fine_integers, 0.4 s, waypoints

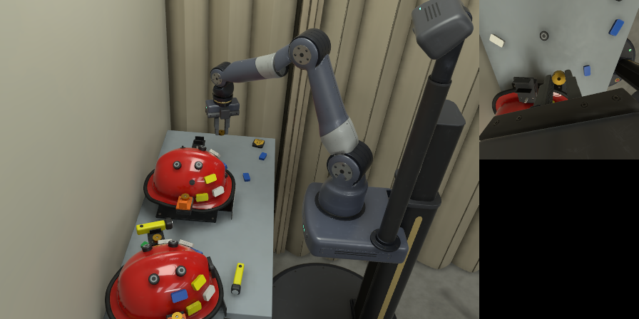R 474 -234 167, 1 0 -100, -95 -32 -1, 24. Base. Camera 362 1166 1125, 2 -79 -61, -100 -7 5
47428,-23440,16703,-25485,18319,-76,2369,0,0,0

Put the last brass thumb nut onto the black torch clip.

53382,-17531,19787,-26808,16357,-119,69,11,17,1
